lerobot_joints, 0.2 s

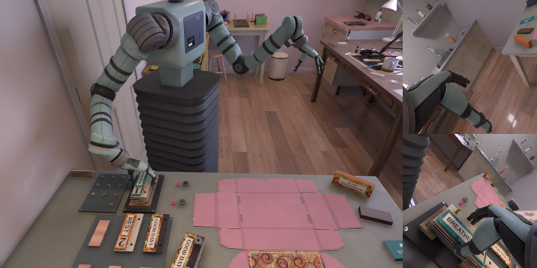R joints -44 13 43 107 100 -86 -51, 67 -479 880, 0 0 -100, 94 35 0, 58, tips 13 4 105, 20 74 105, 5 74 105. L joints 37 -1 6 104 41 -128 49, 524 184 1116, 0 0 -100, -100 0 0, 81, tips 13 10 103, 18 -89 104, 3 -90 105. Torso joints 403. Base. Camera 527 -976 1519, -34 75 -57, 92 40 -3
{"right_j1.pos": -43.9, "right_j2.pos": 12.7, "right_j3.pos": 43.0, "right_j4.pos": 107.1, "right_j5.pos": 100.4, "right_j6.pos": -85.5, "right_j7.pos": -50.9, "right_grip.pos": 72, "right_thumb_x.pos": 12.7, "right_thumb_y.pos": 3.7, "right_thumb_z.pos": 104.5, "right_index_x.pos": 19.9, "right_index_y.pos": 74.4, "right_index_z.pos": 105.3, "right_middle_x.pos": 5.3, "right_middle_y.pos": 74.5, "right_middle_z.pos": 105.1, "left_j1.pos": 36.9, "left_j2.pos": -0.6, "left_j3.pos": 5.7, "left_j4.pos": 104.3, "left_j5.pos": 41.4, "left_j6.pos": -127.7, "left_j7.pos": 49.0, "left_grip.pos": 100, "left_thumb_x.pos": 12.8, "left_thumb_y.pos": 10.3, "left_thumb_z.pos": 103.3, "left_index_x.pos": 17.8, "left_index_y.pos": -89.0, "left_index_z.pos": 104.3, "left_middle_x.pos": 3.4, "left_middle_y.pos": -89.5, "left_middle_z.pos": 105.2, "t1.pos": 402.6, "forward.pos": 0.0, "left.pos": 0.0, "turn_left.pos": 0.0}

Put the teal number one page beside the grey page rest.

{"right_j1.pos": -43.9, "right_j2.pos": 12.7, "right_j3.pos": 43.0, "right_j4.pos": 107.1, "right_j5.pos": 100.4, "right_j6.pos": -85.5, "right_j7.pos": -50.9, "right_grip.pos": 64, "right_thumb_x.pos": 12.7, "right_thumb_y.pos": 8.6, "right_thumb_z.pos": 104.5, "right_index_x.pos": 19.9, "right_index_y.pos": 71.5, "right_index_z.pos": 105.3, "right_middle_x.pos": 5.3, "right_middle_y.pos": 71.5, "right_middle_z.pos": 105.1, "left_j1.pos": 36.9, "left_j2.pos": -0.6, "left_j3.pos": 5.7, "left_j4.pos": 104.3, "left_j5.pos": 41.4, "left_j6.pos": -127.7, "left_j7.pos": 49.0, "left_grip.pos": 100, "left_thumb_x.pos": 12.8, "left_thumb_y.pos": 10.3, "left_thumb_z.pos": 103.3, "left_index_x.pos": 17.8, "left_index_y.pos": -89.0, "left_index_z.pos": 104.3, "left_middle_x.pos": 3.4, "left_middle_y.pos": -89.5, "left_middle_z.pos": 105.2, "t1.pos": 402.6, "forward.pos": 0.0, "left.pos": 0.0, "turn_left.pos": 0.0}
